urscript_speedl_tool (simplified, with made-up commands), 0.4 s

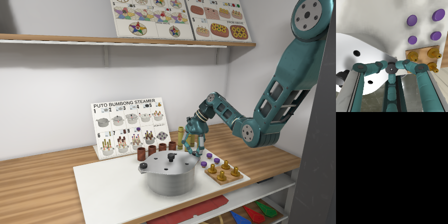R 133 447 906, 0 100 -1, 98 -1 -22, 24, tips 0 -20 150, 16 9 150, -19 11 151. Base. Camera 573, 1 28 96, 100 -2 0

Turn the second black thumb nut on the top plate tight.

speedl(in_tool([-0.001, -0.001, -0.002, 0.01, 0.00, 1.48]), a=5)
rq_move(240)
set_thumb([0.000, 0.002, -0.001])
set_index([-0.004, -0.002, 0.000])
set_middle([0.003, 0.000, 0.000])
set_base([0.000, 0.000, 0.000])
